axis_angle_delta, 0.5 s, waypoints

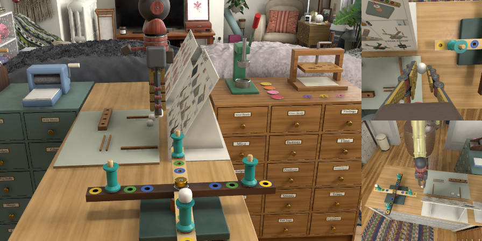R 630 133 191, 0 1 -100, 3 -100 -1, 23. Base. Camera 659 -956 574, 3 93 -37, 100 -4 -1

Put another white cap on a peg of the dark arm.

position: 12.6 -15.4 2.2; rotation: -0.81 -0.58 -0.04 0.5; gripper: 1.3
